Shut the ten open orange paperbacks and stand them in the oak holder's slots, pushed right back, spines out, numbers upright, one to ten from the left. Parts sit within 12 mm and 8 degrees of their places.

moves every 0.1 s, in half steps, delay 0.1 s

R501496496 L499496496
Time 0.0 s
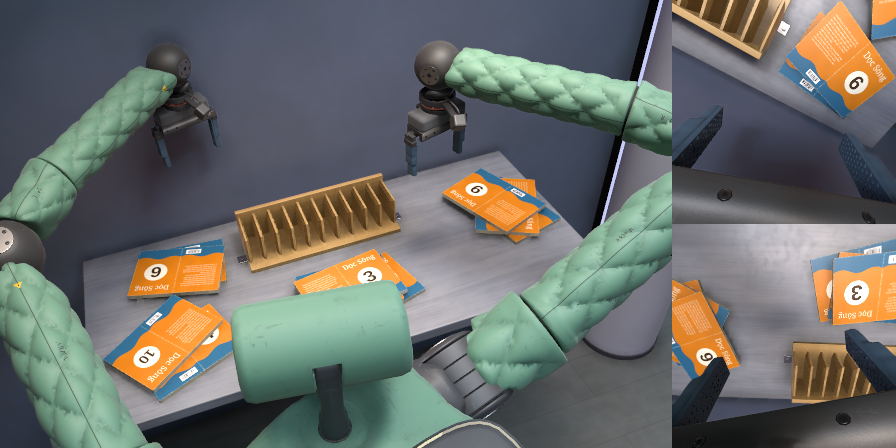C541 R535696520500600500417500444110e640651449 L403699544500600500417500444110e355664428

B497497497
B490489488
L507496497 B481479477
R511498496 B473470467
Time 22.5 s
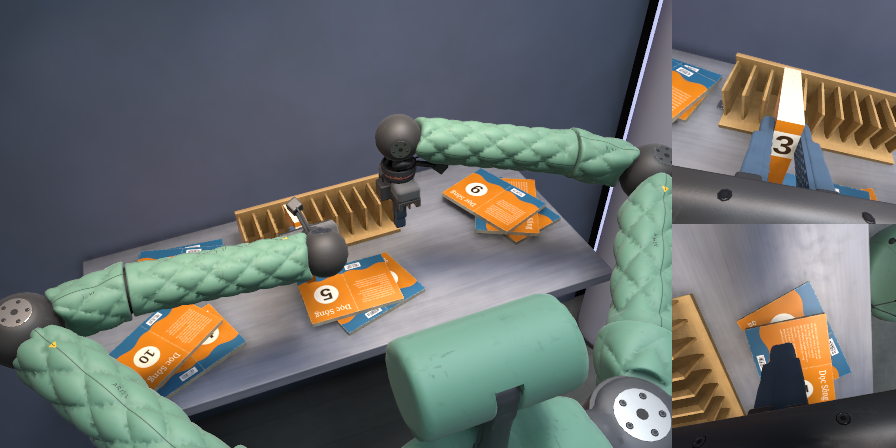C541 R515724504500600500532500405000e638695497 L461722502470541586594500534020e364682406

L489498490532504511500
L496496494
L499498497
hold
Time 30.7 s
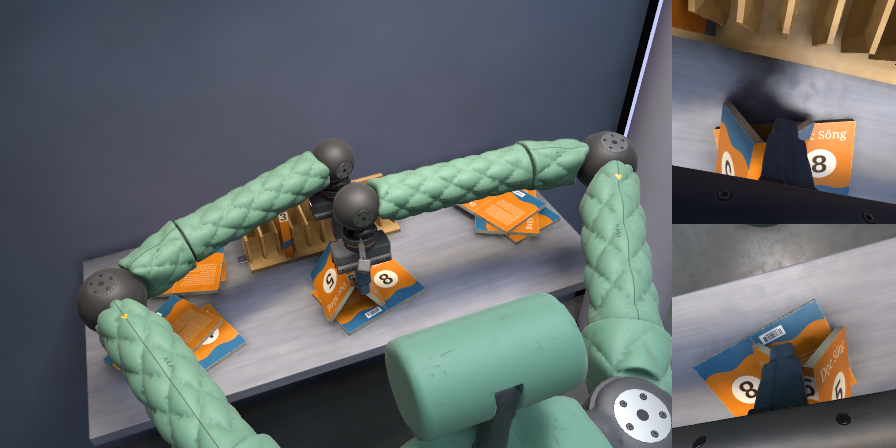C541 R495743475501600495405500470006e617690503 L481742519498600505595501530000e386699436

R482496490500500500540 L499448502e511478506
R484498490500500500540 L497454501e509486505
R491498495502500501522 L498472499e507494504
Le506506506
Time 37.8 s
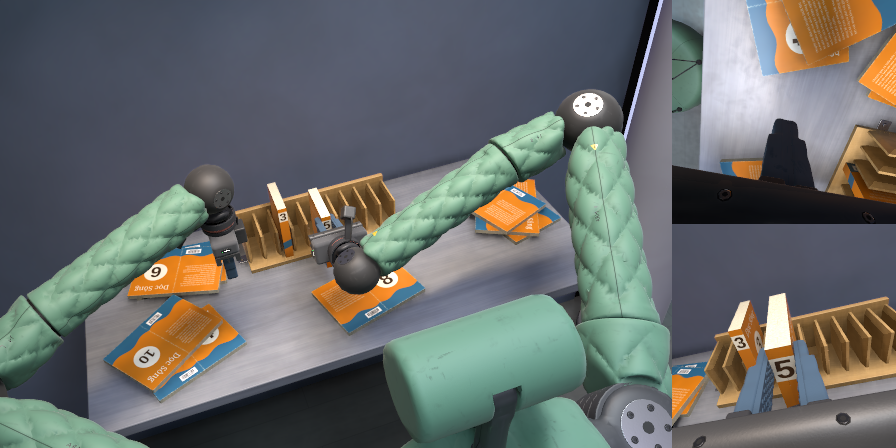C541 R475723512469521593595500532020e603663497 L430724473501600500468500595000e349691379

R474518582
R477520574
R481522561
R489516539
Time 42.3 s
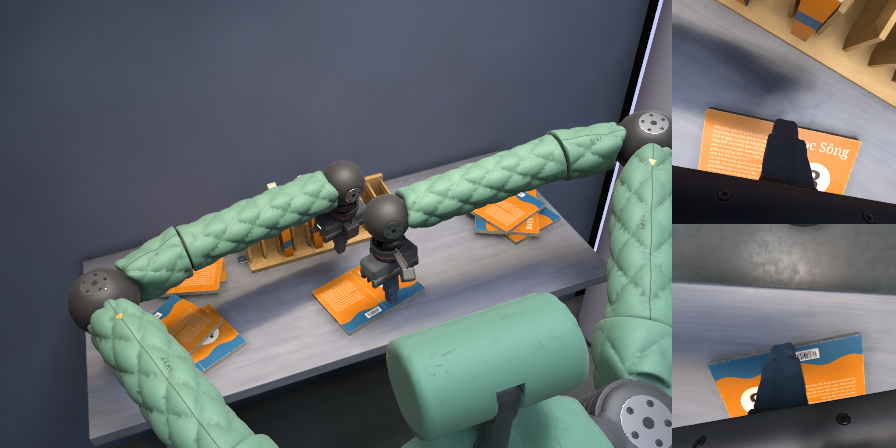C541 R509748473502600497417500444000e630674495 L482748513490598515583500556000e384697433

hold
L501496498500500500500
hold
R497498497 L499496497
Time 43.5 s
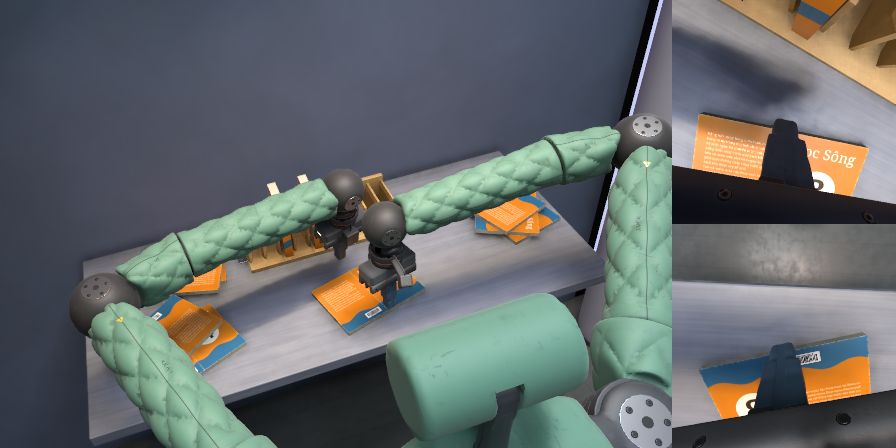C541 R508755475502600497417500444000e628677497 L482754513490598515583500556000e383701433

R498542499 L499542496
R499530497 L501528496
R498518499 L501516496
R497506503 L502506494
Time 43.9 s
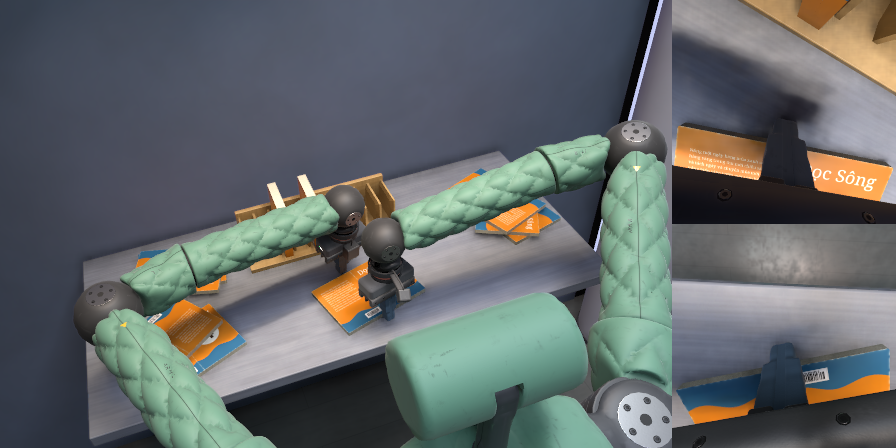C541 R507764475502600497417500444000e627682499 L481764513490599514583500556000e383706434

R494500506 L503500491
R494498506 L503498491e503502503
R494496504 L502496494
R497488503 L501488496
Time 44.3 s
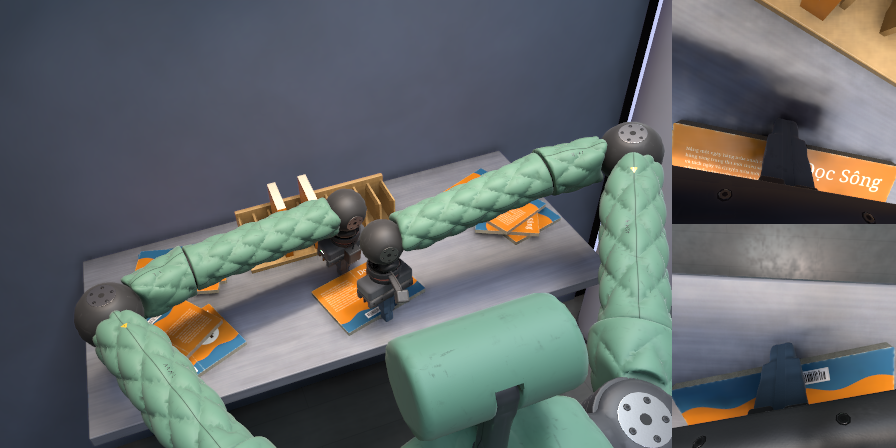C541 R506766476502600497417500444000e626682499 L482765512490599514583500556000e383706434

R497478501 L504478495
R497460501 L504460495
R498446499e503478492 L502446494
R497436501e501472490 L502436494
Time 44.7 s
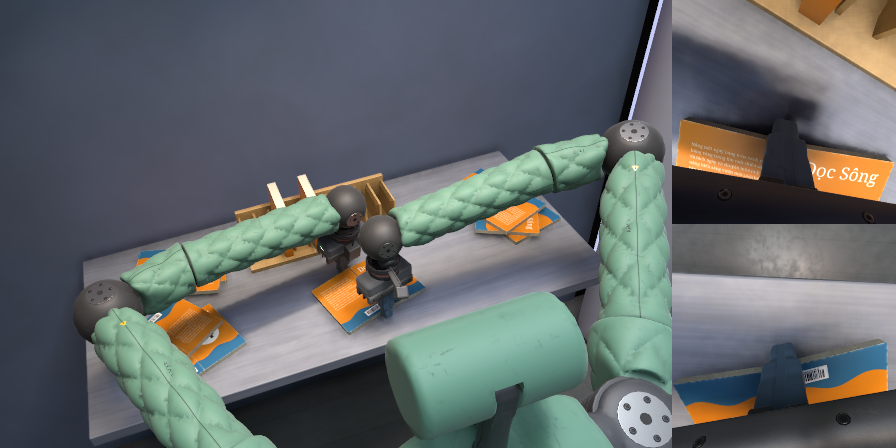C541 R506762476502600497417500444000e626681499 L482762512490598514583500556000e383704433

R498432499 L501434496
R497438501 L501438496e508472503
R498450499 L501450496
R499464497 L500464500
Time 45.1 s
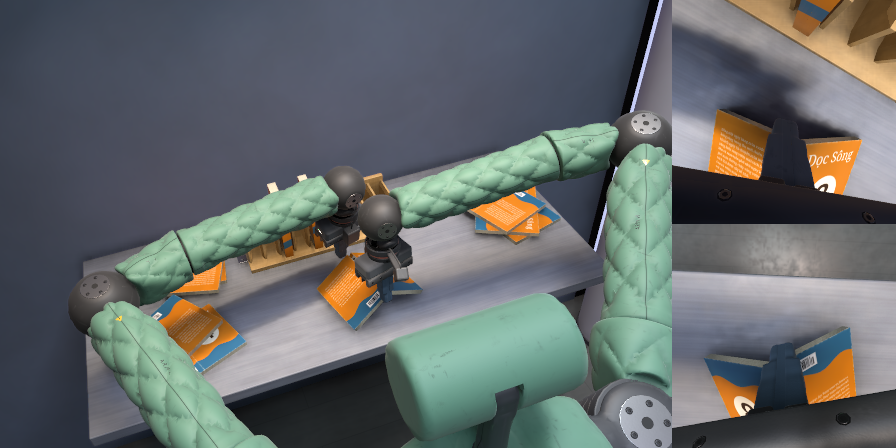C541 R506751476502600497417500444000e628674496 L482750512490598515583500556000e383697433

R499474497 L498474499
R501486498 L499484497
R501492498 L499490497
hold
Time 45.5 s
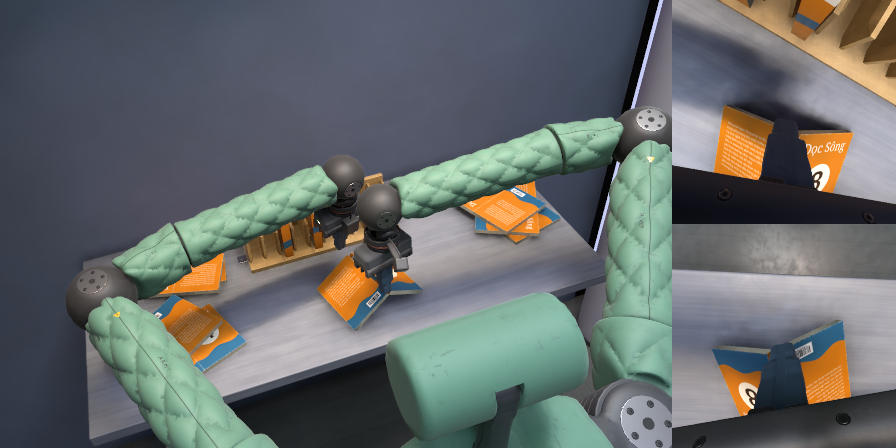C541 R506744477502600497417500444000e628672495 L482744512490599514583500556000e384695433

R499496496 L500496500
R503496491 L497498503
R507492486 L496498507500500500540
R506476487 L502496507500500500540
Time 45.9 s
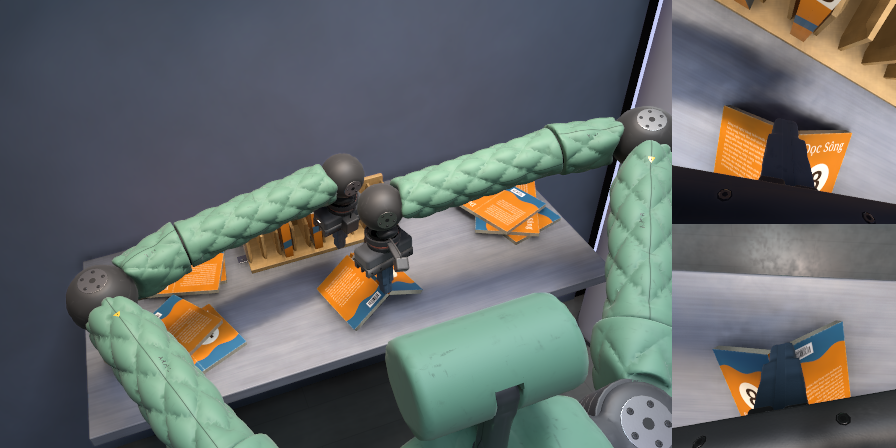C541 R506744476502600497417500444000e629672495 L482743512490599514583500556000e384695433

R505458491 L512496508502500501540
R502450494e501482492 L516496510502500501540
R502456494 L513498506500500500538
R499472496 L506498502
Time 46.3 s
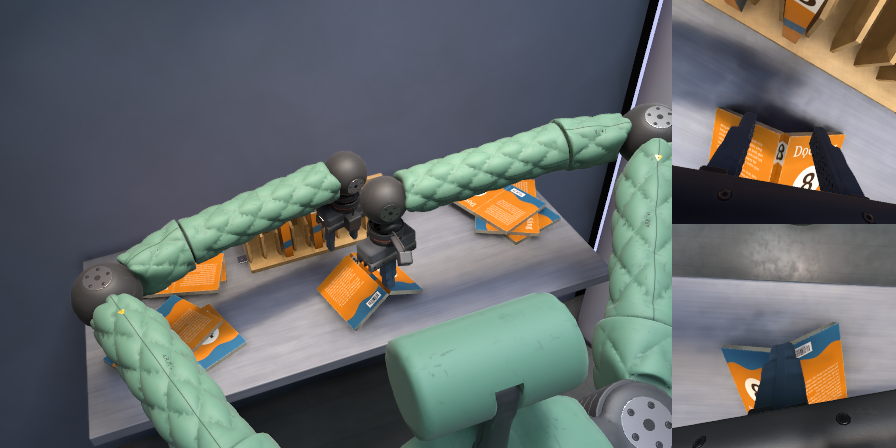C541 R508737474502600497417500444000e630668493 L484743514490598515583500556062e386695435

hold
hold
hold
L501496498
hold
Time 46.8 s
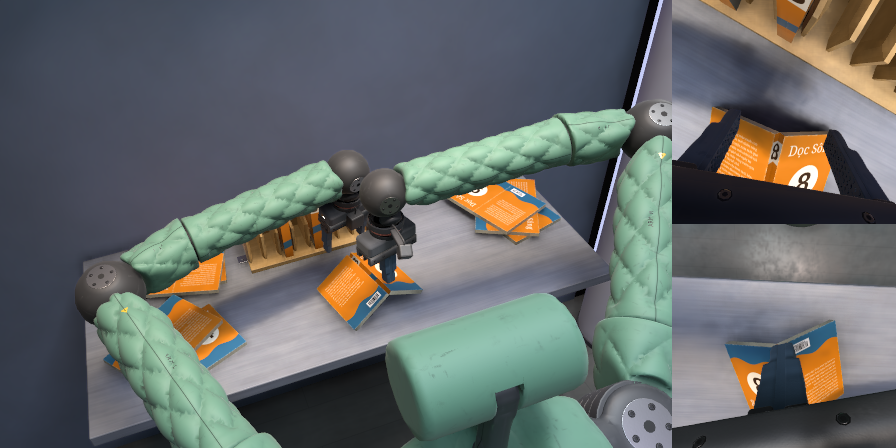C541 R508734474502600497417500444000e631667492 L485744515490598514583500556080e387695435

L499496497
L499496497
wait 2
R500508500 L496502494500500500460
R501520503 L492506491500500500460
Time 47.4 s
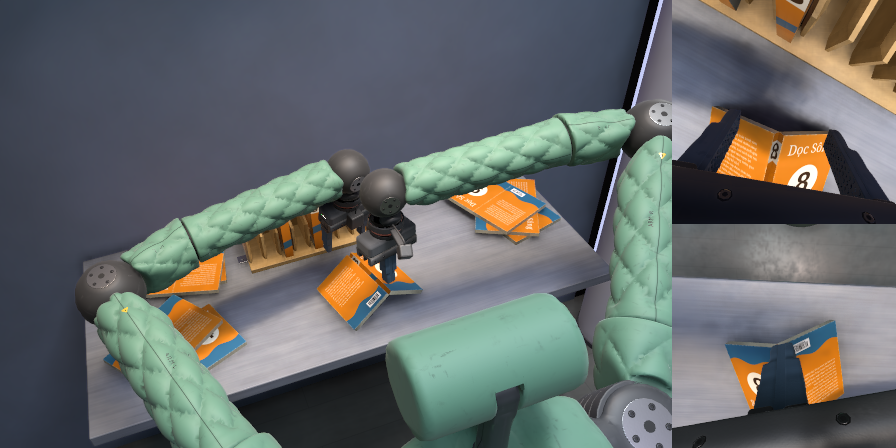C541 R508734474502600497417500444000e631667492 L485743515490598514583500556080e387695435

R503532503 L489512490500500500460
R501540503501500498500 L490516492500500500460
R499548502 L492518493500500500460
R500548500e491528514 L495518496501500498461
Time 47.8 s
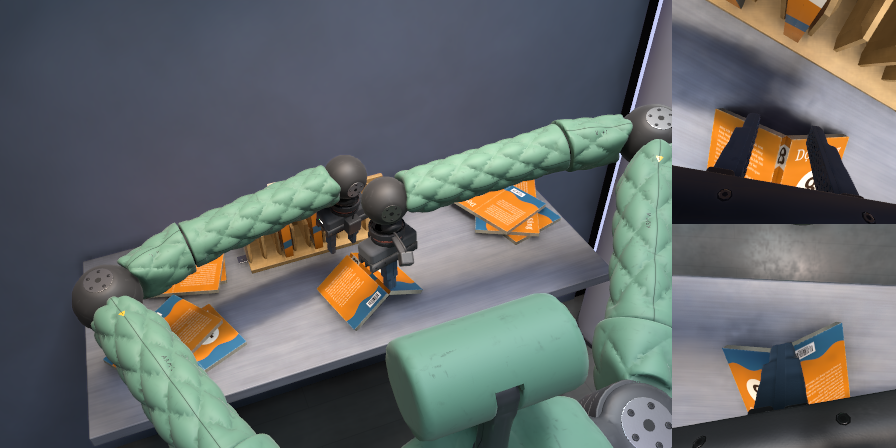C541 R508740475502600497417500444000e630671494 L483746514490598514583500556039e385696434

R501542498e492522510 L497516497
R499534497 L499512496
R498522499 L501510496
R497510501 L501506496
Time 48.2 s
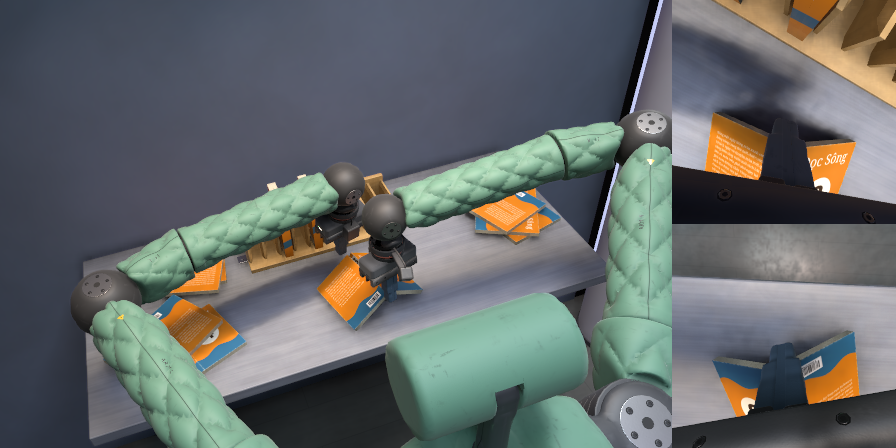C541 R508750475503600497417501444000e629675496 L482750513491599514583500556000e384699434

R496502505 L503502492
R494498506 L505500491
R494496506 L505498491
R494496504 L503496492
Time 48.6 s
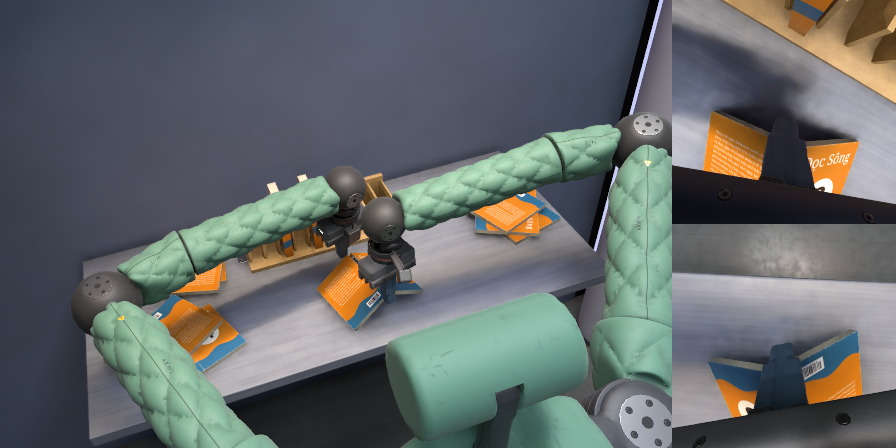C541 R508752477502600497417501444000e629676496 L483752513491599514583500556000e384700434

R495492502 L502492494e505496504
R496486501 L503486492
R497478501 L504476493
R497472501 L504470493
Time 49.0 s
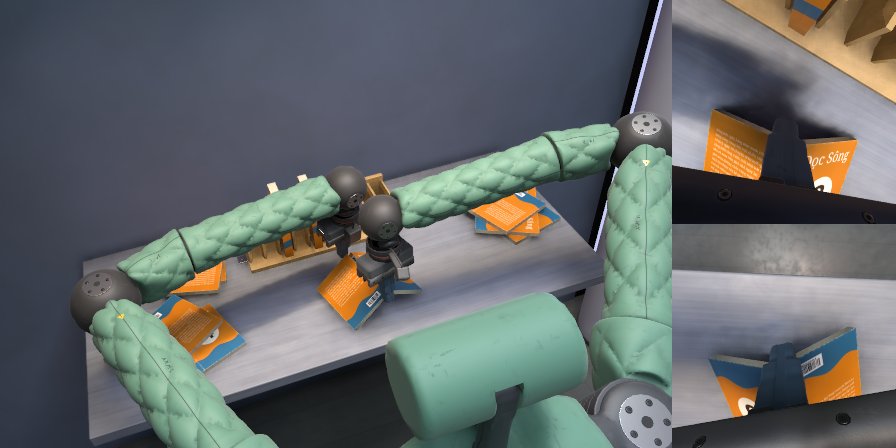C541 R507751477503600497417501444000e628675496 L483751512490598515583500556000e384698434

R496468501 L504468493
R496468501 L503468492
R497472503 L502472494
R497478503 L502478494
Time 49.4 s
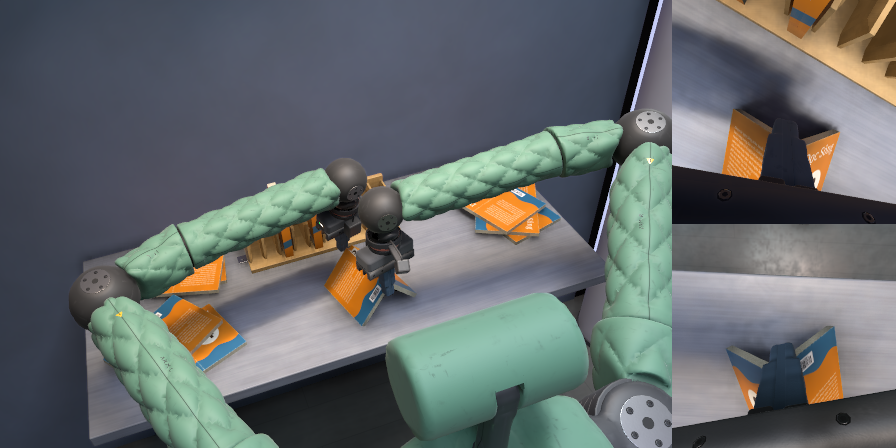C541 R507746477503600497417501444000e629673495 L483745512490598515583499556000e384695433

R497486501 L504486495
Re496498501
hold
hold
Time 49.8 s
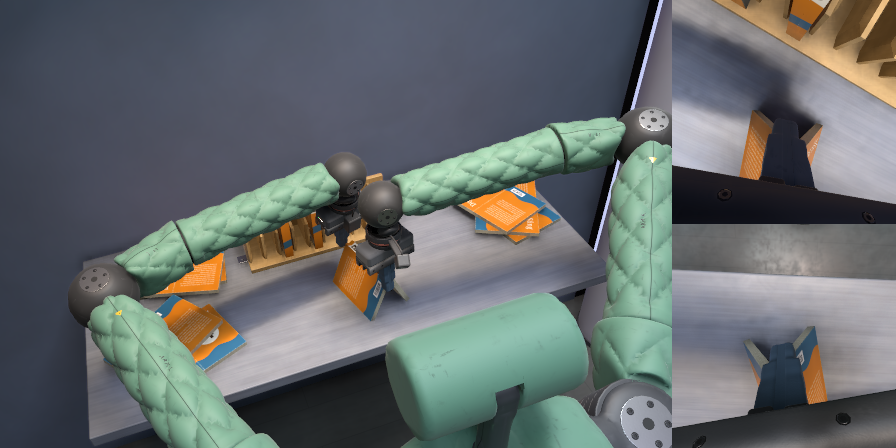C541 R507743477503600497417501444000e629672495 L483743512490598515583500556000e385694433

R503498492 L498496499
R507494486 L496496507500500500540
R507476486 L501498511500500500540
R505456491 L509498510500500500540
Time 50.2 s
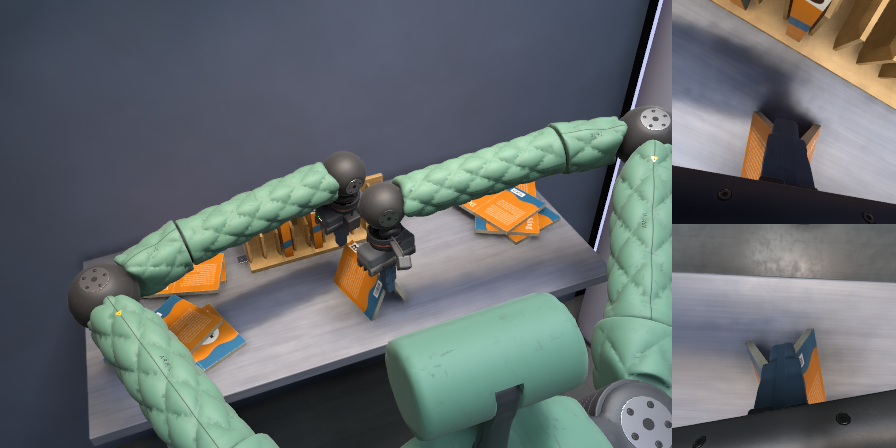C541 R508743476503600497417501444000e630671494 L483743513490598515583500556000e385694433

R502450494 L515496507500500500540
R502456494 L513496506500500500540
R500474494 L508496503500500500540
L502498501500500500540
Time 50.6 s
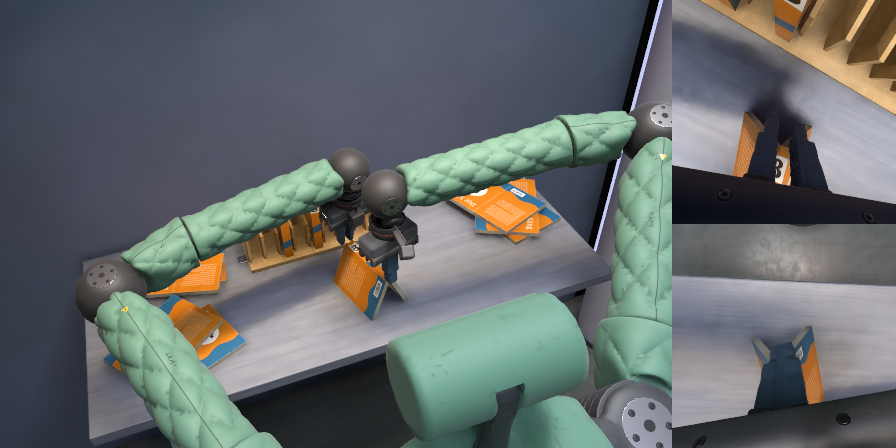C541 R509734475502600498417501444000e632668492 L485742515490598514583500556023e387694436

L501498498500500500538
L499498497
L499496497
hold
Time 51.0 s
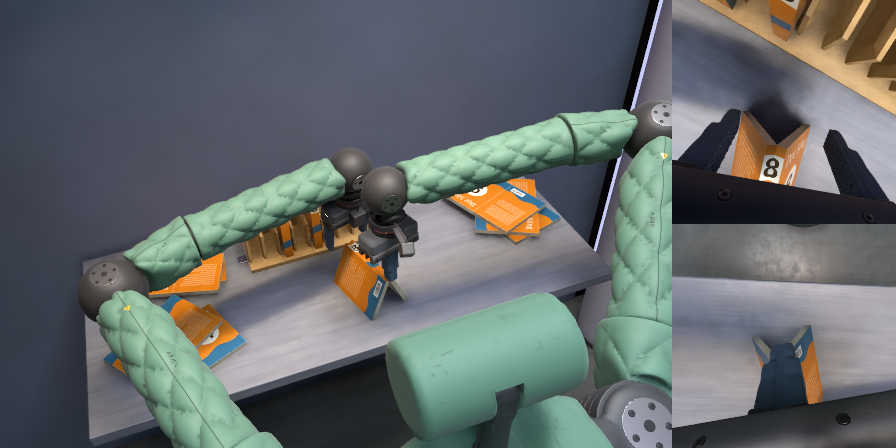C541 R509733475502600497417501444000e631667492 L486743516490598514583500556080e388694436

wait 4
L497498497
hold
hold
hold
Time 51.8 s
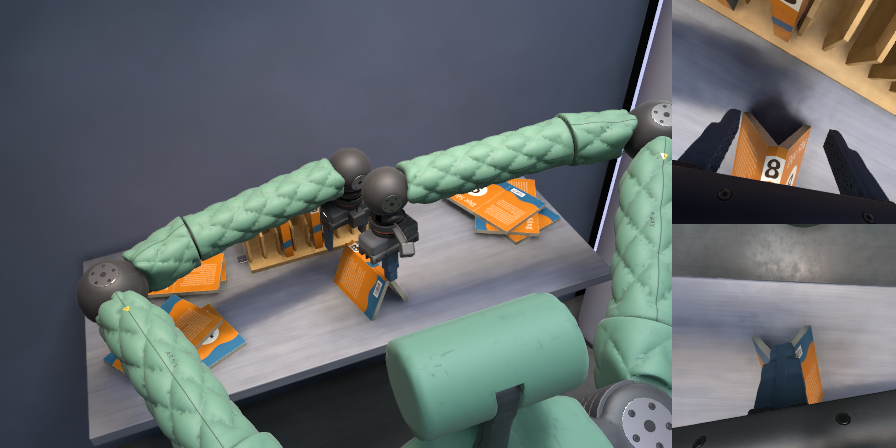C541 R509733475502600497417501444000e632667492 L485743516490598514583500556080e387694436

R516494516500494500500e513510498 L507504486488500492500
R536492536500486500500e541518493 L515510475476500483500
R562492561500478500500e566532487 L518512472473500480500
R580490580502470501500e583542480 L519512470473500480500
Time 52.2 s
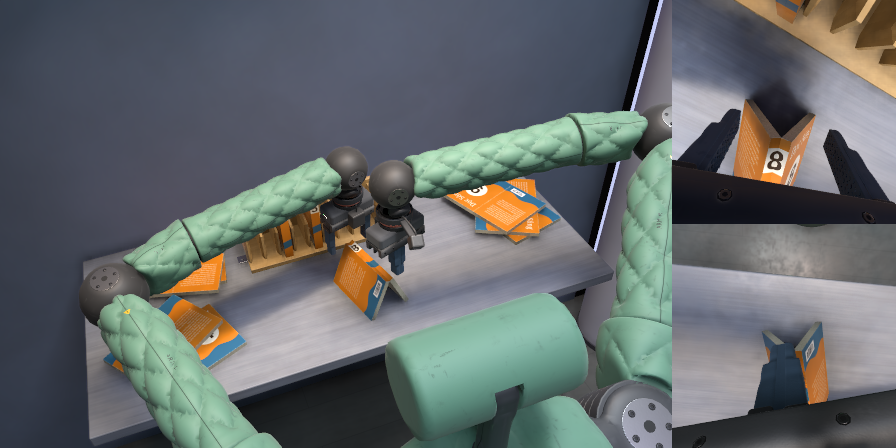C541 R514732480503600498422500438000e636668491 L487744513498600503583500556080e387697436

R587488587501468503500e580544475 L519512468473500480500
R585488584502468501500e574542475 L517510470472500482460
R568492568500474500500e553532480 L509504480483502488460
R546494545501480498500 L503498492493500496460
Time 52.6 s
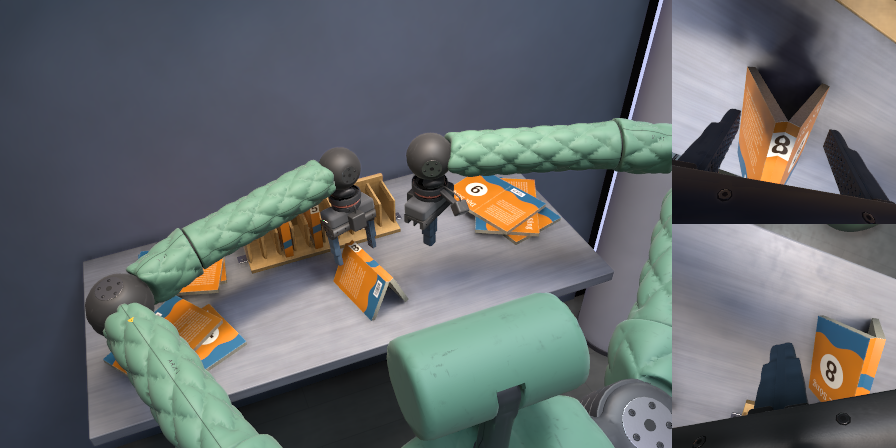C541 R532731499502600498438500422000e655676485 L491747507511598484583500556071e387705437

R522494522 L497498497498500499460
L499498497500500500474
hold
hold
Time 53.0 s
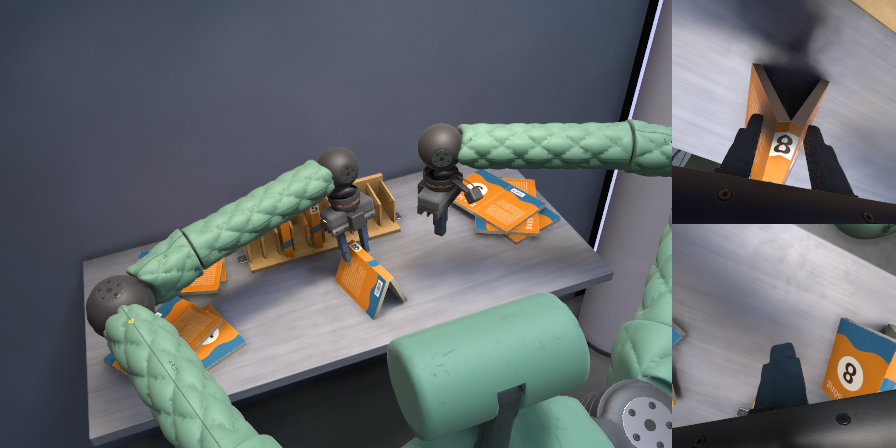C541 R537730503502600499443500418000e659678483 L491747507512598483583500556038e387706437

hold
hold
R511496512500494500500 L499494497
R527494526499488502500 L501482498502500501494e505494504
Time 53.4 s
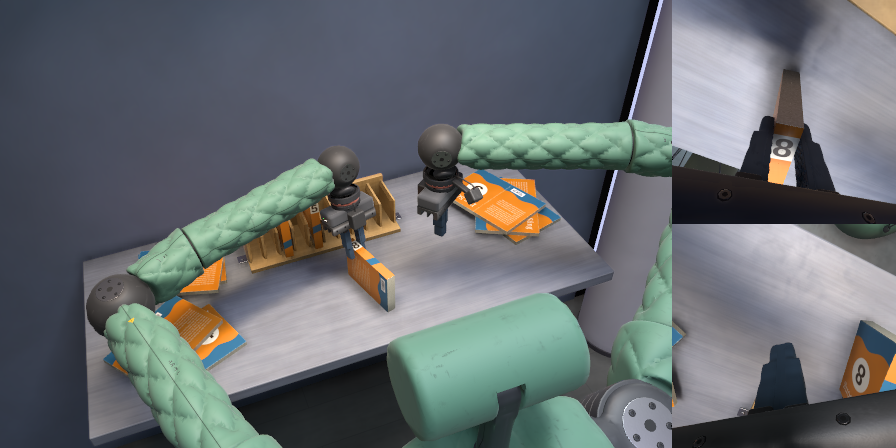C541 R537730503503600499443500418000e659678483 L491746507512598483583500556020e387705437

R549492548501482503500 L502454501511502506500e508468503
R569488566502474501500 L506426502525506515500e512442502
R583486579502470501500 L510410508543510527500e520420503
R585486586502468501500 L514412515561512538500e525408500
